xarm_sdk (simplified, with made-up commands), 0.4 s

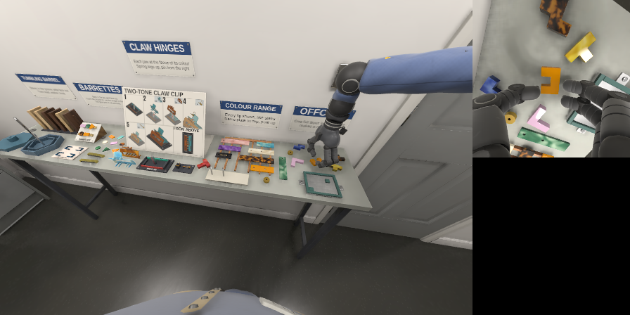R 708 -279 26, -2 -1 -100, -93 -37 2, 35, tips 0 -30 159, 15 28 160, -15 28 160. Base. Camera 137 7 541, 71 11 -69, 15 -99 0
arm.set_servo_cartesian([707.7, -279.5, 25.8, 178.7, -0.4, -68.4])
arm.set_gripper_position(198)
arm.move_thumb(0.0, -29.9, 158.6)
arm.move_index(15.2, 28.0, 160.0)
arm.move_middle(-15.2, 28.0, 160.0)
base.move(0.0, 0.0, 0.0)

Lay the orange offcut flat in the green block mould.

arm.set_servo_cartesian([708.4, -279.6, 13.5, 178.8, -0.4, -68.4])
arm.set_gripper_position(196)
arm.move_thumb(0.0, -29.7, 158.5)
arm.move_index(15.2, 27.9, 160.1)
arm.move_middle(-15.2, 27.9, 160.1)
